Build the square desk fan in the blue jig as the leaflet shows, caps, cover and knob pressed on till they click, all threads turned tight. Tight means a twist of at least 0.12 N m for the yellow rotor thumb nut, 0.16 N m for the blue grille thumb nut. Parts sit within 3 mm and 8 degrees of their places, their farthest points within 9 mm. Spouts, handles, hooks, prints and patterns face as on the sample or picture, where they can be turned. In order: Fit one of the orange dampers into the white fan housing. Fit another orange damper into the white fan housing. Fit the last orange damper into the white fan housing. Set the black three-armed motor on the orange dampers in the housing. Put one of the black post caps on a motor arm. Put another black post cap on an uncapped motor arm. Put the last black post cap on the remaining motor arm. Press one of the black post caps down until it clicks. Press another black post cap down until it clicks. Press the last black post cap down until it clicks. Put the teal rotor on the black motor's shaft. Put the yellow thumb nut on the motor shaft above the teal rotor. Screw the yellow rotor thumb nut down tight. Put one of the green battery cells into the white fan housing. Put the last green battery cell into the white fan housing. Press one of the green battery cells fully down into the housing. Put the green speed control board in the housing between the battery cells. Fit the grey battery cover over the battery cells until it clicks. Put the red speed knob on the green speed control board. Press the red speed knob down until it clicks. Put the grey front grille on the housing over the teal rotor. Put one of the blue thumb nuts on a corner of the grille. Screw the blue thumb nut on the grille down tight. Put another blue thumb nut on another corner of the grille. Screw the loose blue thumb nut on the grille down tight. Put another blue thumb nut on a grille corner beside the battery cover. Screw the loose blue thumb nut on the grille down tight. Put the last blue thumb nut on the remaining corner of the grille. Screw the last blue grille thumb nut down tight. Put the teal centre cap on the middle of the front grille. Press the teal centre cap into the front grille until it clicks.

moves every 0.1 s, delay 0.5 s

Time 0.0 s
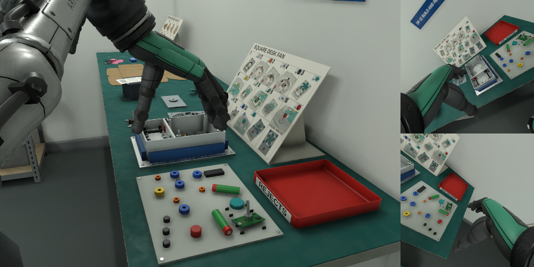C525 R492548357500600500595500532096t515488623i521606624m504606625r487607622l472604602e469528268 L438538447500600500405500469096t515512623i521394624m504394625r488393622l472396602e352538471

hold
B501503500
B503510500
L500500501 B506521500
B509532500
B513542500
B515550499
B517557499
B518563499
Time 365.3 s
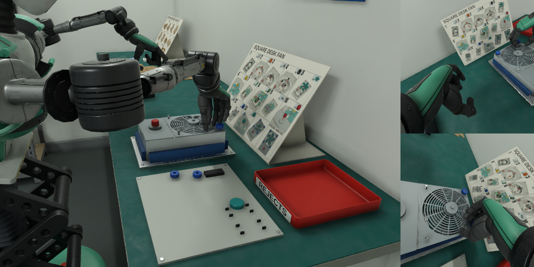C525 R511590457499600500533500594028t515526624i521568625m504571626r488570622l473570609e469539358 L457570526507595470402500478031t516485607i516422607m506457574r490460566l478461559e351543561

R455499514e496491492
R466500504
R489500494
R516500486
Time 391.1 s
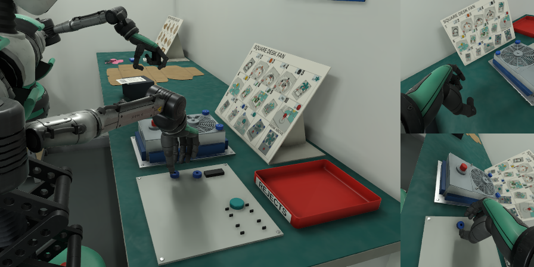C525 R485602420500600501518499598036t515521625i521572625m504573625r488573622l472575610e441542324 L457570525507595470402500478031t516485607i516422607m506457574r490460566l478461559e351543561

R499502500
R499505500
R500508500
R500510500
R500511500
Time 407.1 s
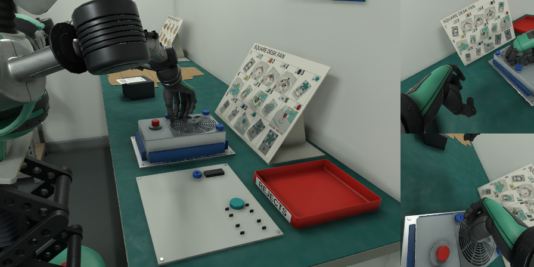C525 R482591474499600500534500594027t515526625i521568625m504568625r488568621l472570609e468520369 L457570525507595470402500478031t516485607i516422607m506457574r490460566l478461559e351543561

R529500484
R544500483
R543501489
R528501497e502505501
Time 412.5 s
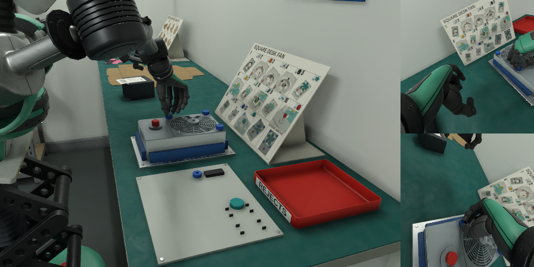C525 R476588476499600499538501592001t516541622i521556624m504558624r488559622l472560609e466515372 L457570526507595470402500478031t516485607i516422607m506457574r490460566l478461559e351543561

R499513499498547501500t502507497i500497499m500499500e499492537
R499513500498549501500t503505499i499499500m500500501r500494500l500494500e498493543
R499513500498549501500t503503500i499501501m500501501r499500500l500500501e496496548
R500513501499549501500t503502500r500501500e495501550
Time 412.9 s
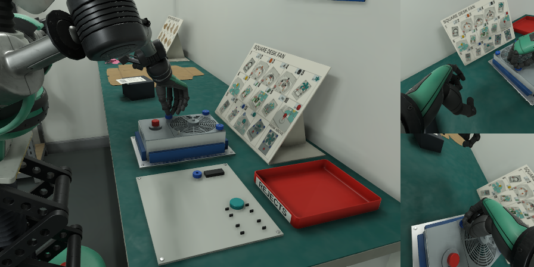C525 R476589476499600501546500589000t515544622i521552623m504555623r488559622l472560609e467515373 L457570525507595470402500478031t516485607i516422607m506457574r490460566l478461559e351543561

R500513501499549500500t503500500i500502501e494505549
R500513501498549501500t503499501i500503501m500501501e494510547
R500513501498548501500t504498501i500504501e494514543
R500513501499534501500t505499501e496512529
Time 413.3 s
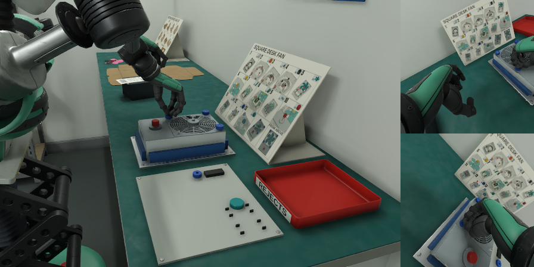C525 R476589476499600501590501544000t513544621i521551623m504554623r488557622l472559609e466512385 L457570525507595470402500478031t516485607i516422607m506457574r490460566l478461559e351543561

R500513500499516501500t506501500i500502501m500500501r500499500l500497500
Rt506504500i500501501m500499501r500501500l500500499
Rt507508498i500498500m500498501
R499512501r500501500l500502500
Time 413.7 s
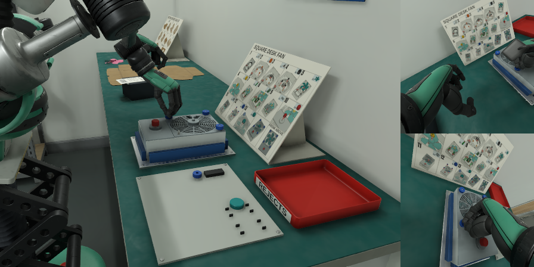C525 R476589477500600501595501470000t510544621i520551623m504555623r488558622l472560610e462513406 L457570525507595470402500478031t516485607i516422607m506457574r490460566l478461559e351543561

R500508500t507504499i500502501m500500501r500501500l500503500
R500502500t506494502i500509502m500506502r500504500l500506500
R501497500t505485503i500515502m500510502r500507500l500508500
R501492500t503483503i501516502m499511502r500507500
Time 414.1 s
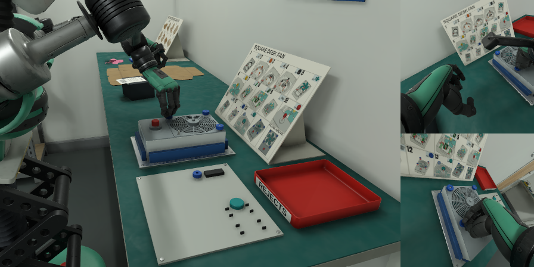C525 R476589477500600501586501450000t509544621i520551623m504556623r488558622l472559609e462513409 L457570525507595470402500478031t516485607i516422607m506457574r490460566l478461559e351543561

R501491499i501512502m499509501
R500493499i500504500m500503500
Ri500500501
Ri500499500m500499500
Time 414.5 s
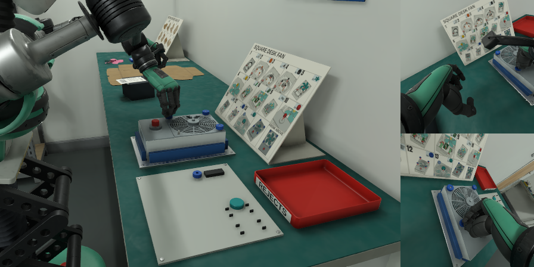C525 R476589477499600501587501450000t513542622i520553623m505557624r488561622l472564609e462513409 L457570526507595470402500478031t516485607i516422607m506457574r490460566l478461559e351543561

Ri500499500
hold
hold
R499502500500497500500
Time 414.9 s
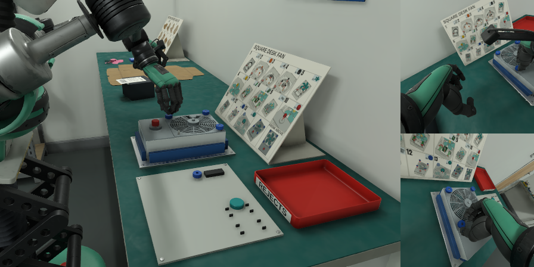C525 R477586477499600501587501450025t515527624i521567625m504567625r488567622l472568609e462512408 L457570525507595470402500478031t516485607i516422607m506457574r490460566l478461559e351543561

R499505500500494500500
R500505499500486500500
R500502499500478500500e503496485
R500500499500473500500
R499499500501472500500
R499500500501476500500
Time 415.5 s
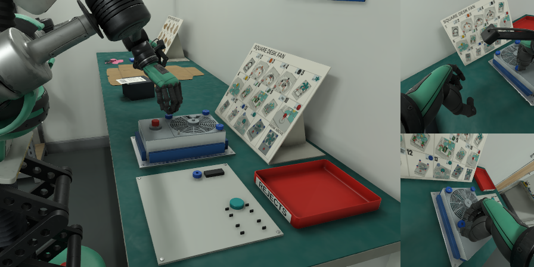C525 R477586477499600501587501451025t515527624i521566625m504567625r488567622l472568609e462512408 L457570526507595470402500478031t516485607i516422607m506457574r490460566l478461559e351543561

R500500500500482500500e502497484
R500500500500490500500
hold
hold
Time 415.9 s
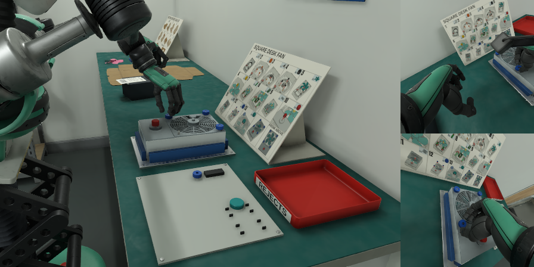C525 R476588476499600500597501476025t515527624i521566625m504567625r488567622l472568609e463511402 L457570526507595470402500478031t516485607i516422607m506457574r490460566l478461559e351543561

hold
R500501499t500505500i500495500m500495500r500495500l500495500
hold
R500501500t500505500i500495500m500495500r500495500l500495500
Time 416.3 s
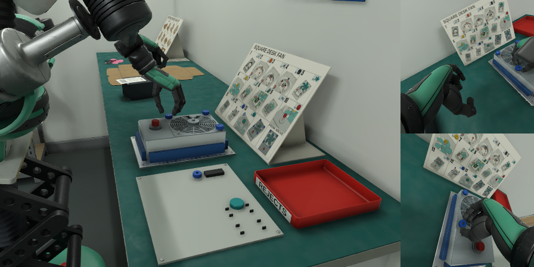C525 R476587477499600500600501503025t515527624i521566625m504567625r488567622l472568609e464510396 L457570525507595470402500478031t516485607i516422607m506457574r490460566l478461559e351543561

R500501500m500498500r500496500l500497500
R499505500t501514496i500492498m500496499
R499509500t500502500i500498500m500498500
R498511500t501510497i500494498m500497499
R498513500500503500500r500495500l500495500
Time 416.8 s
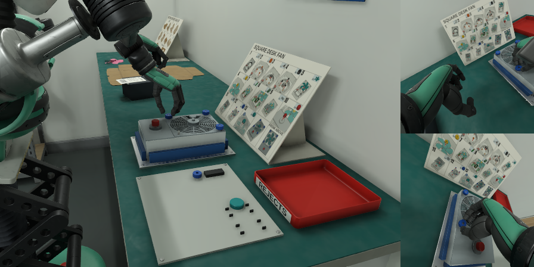C525 R476588476499600500600501503015t515532624i521562625m504562625r488562622l472563609e464511396 L457570526507595470402500478031t516485607i516422607m506457574r490460566l478461559e351543561

R497513500499517501500t501509497m500498499
R498513501499533502500e496509533
R499513501499543502500t502510496i499494498e494511538
R499512500499545502500t504511496m501496498e494514536
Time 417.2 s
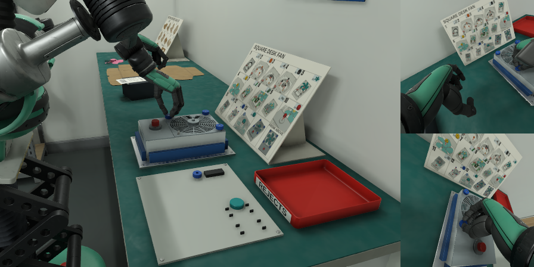C525 R476589477499600501600501503006t515538623i521557625m504559625r488560622l472562609e464511396 L457570525507595470402500478031t516485607i516422607m506457574r490460566l478461559e351543561

R499512500499545502500t506512496e497522533
R499511500500545502500t507513496i499494498e504536527 Le499500500
R499511500500545501500t509514495i499493498m500493499e509550520
R499511500500543501500t509514495e506546518
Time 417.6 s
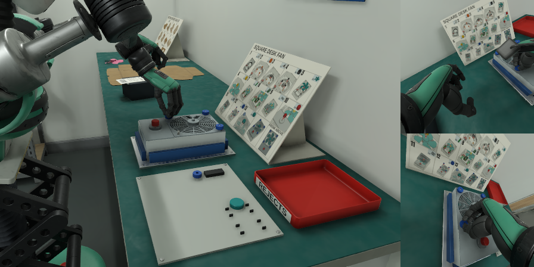C525 R477589477501600502594500465005t510538623i522557624m504561625r488555622l472557609e463513406 L457570525507595470402500478031t516485607i516422607m506457574r490460566l478461559e351543561

R498511499499528501500t510514495i498493498m500492498e502530512
R497510500499512501500t512515494i498493497e500514505
Rt513516494m500492497e500506502
R496510500t513512496i499495498
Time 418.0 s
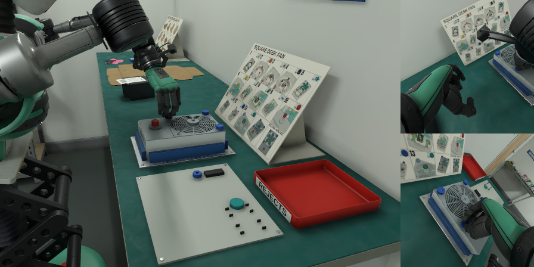C525 R477589477501600502562501422004t507540622i522556624m504562625r488555622l472557609e462519414 L457570525507595470402500478031t516485607i516422607m506457574r490460566l478461559e351543561

Rt513511497i499496499m500493498
R496509500t512510498
R496504499t512505500i499500500m500496499r500503500l500503500
R496499499t511495502i499507501m500501499r500508500l500508500
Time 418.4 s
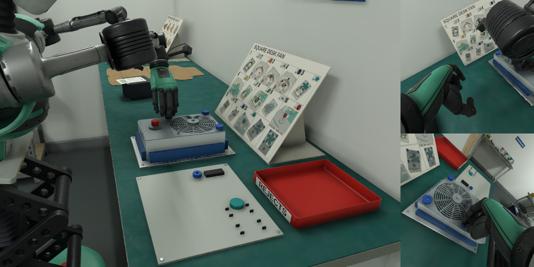C525 R478589477502600501534500406002t504541621i522554623m504562625r488555622l472557609e464531419 L457570525507595470402500478031t516485607i516422607m506457574r490460566l478461559e351543561

R497493499t511488503i499511502m500504500r500511500l500508500
R497489498t509487503i499511502m500504500r500509500l500509500
R499490498t503490502i499508501
R500494499t500496501i500503500
hold
Ri500499500
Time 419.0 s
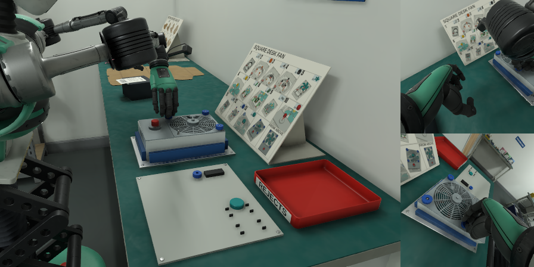C525 R477589477501600501534500406007t511539622i522558624m504563625r488560622l472562609e463529419 L457571526507595470402500478031t516485607i516422607m506457574r490460566l478461559e351543561

hold
hold
R500503500501497501500
R500506500501493501500
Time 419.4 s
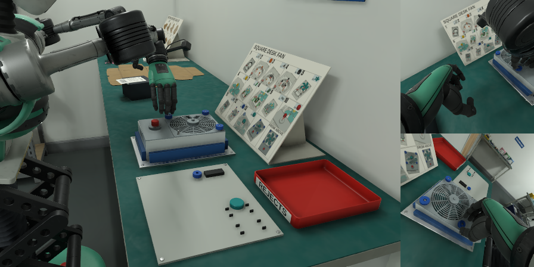C525 R477586477501600501534500406025t516527625i521567626m504566625r488567622l472569609e463527418 L457570525507595470402500478031t516485607i516422607m506457574r490460566l478461559e351543561

R500505499500484500500e505503492
R499502500500476499500e503492489
R499500500500471500500e498476488
R499499500500470500500e496472486
R499498499500469500500
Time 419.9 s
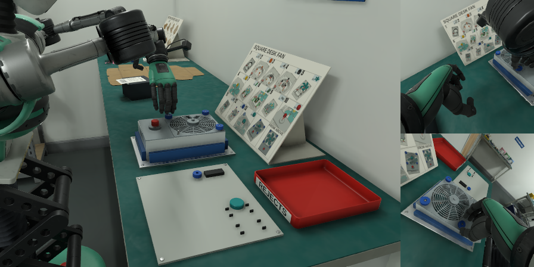C525 R477586477500600501535501406024t515527625i521566626m504567625r488567622l472569609e463527418 L457570526507595470402500478031t516485607i516422607m506457574r490460566l478461559e351543561

R499501499500469500500e503489482
R500500500500470500500
R500500500500470500500e507499478
R499499500500470500500
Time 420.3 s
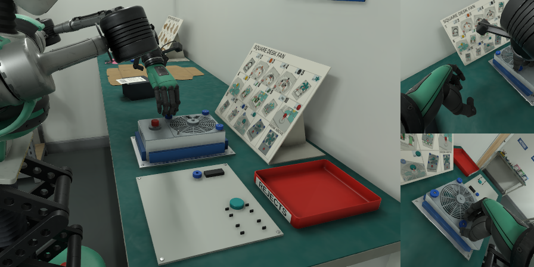C525 R477588477500600501565501424024t515527625i521566626m504567625r488567622l472569609e463520413 L457570526507595470402500478031t516485607i516422607m506457574r490460566l478461559e351543561

R499499499500470500500
R500499499501475500500
R500500499501481500500
R499500500500489500500
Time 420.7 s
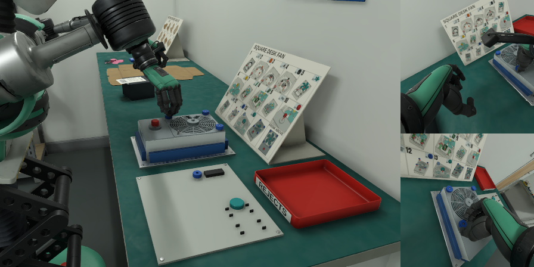C525 R477588477499600500591501459024t515527625i521566626m504567625r488567622l472569609e465517404 L457570526507595470402500478031t516485607i516422607m506457574r490460566l478461559e351543561

hold
hold
hold
hold
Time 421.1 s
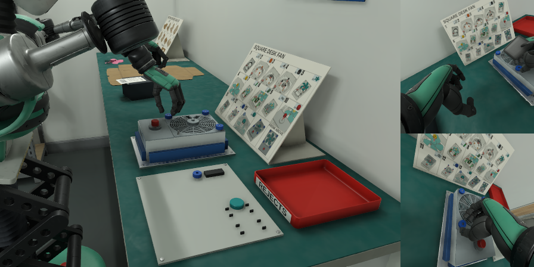C525 R476587477499600500600501493024t515527625i521566626m504567625r488567622l472569609e467517397 L457570525507595470402500478031t516485607i516422607m506457574r490460566l478461559e351543561

R500501500t500504500i500497500m500497500r500497500l500497500
Rt500506500i500494500m500495500r500495500l500495500
R499501500t500506500r500495500l501495500
R499501500t500506500i500494500m500495500r500495500l501494500
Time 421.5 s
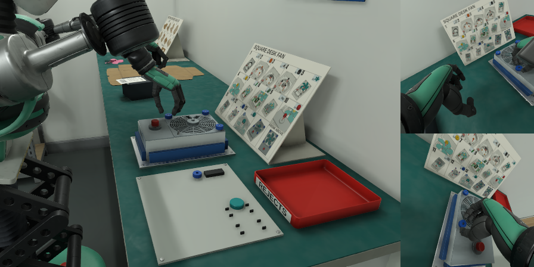C525 R476587477499600500600501503024t515527625i521566626m504567625r488567622l472569609e468517394 L457570526507595470402500478031t516485607i516422607m506457574r490460566l478461559e351543561

R499505499t500506498i500497499m500499499r500496500
R499509499t502522492i499488496m501494498
R499511499t500503499i500498499m500499500e501503502
R497513499500503501500t501512495i500491497m500496499e500502505
R497514500499517502500t502512495i500490497m500497499e498504519
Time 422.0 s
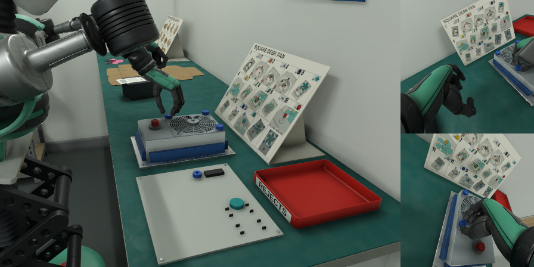C525 R476588477499600500600501503015t515532625i521561626m504562625r488562622l472564609e468518395 L457570526507595470402500478031t516485607i516422607m506457574r490460566l478461559e351543561

R497514500499533503500t503522488i499485494m500495498e497510531
R496513501499542503500t502514493i499489496m500497499e495512537
R497513501499544502500t500487504i500504502m500503502e494515537
R497513500499544502500e494518534
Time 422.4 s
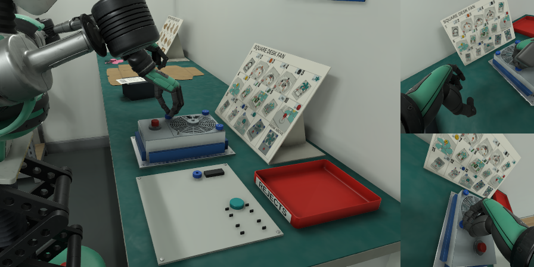C525 R476589477500600501600500502000t516545621i521556624m504558624r488559622l473560609e468518395 L457570525507595470402500478031t516485607i516422607m506457574r490460566l478461559e351543561

R498513500499544503500i500505503e497526528
R498513500500545503500t500491503i500507503m500503503e501539523
R498513500500542502500t501498501i500505502m500502502r500495500l500496500e499532521
R498513500499528502500t501505499i500503501m500501501r500499500l499500500
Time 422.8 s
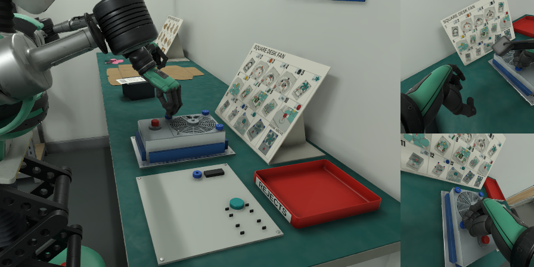C525 R477589477501600502594500465000t514549619i522554623m504555623r488559622l473560609e466519404 L457570525507595470402500478031t516485607i516422607m506457574r490460566l478461559e351543561

Rt501508498i500503501m500501501r500501500l500501500
Rt502508498i500503501m500500501
Rt502509497i500502501r500497500l500496500
R497511500
